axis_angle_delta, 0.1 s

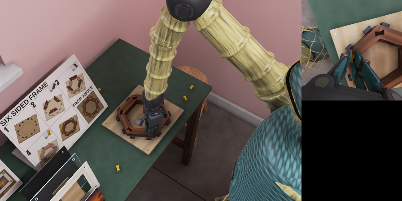R 547 -192 56, 1 0 -100, 70 -72 1, 12. Base. Camera 291 537 1314, 20 -56 -81, -94 -34 0

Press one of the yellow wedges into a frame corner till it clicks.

position: 0.1 0.0 -0.4; gripper: 0.0
base: 0.0 0.0 0.0
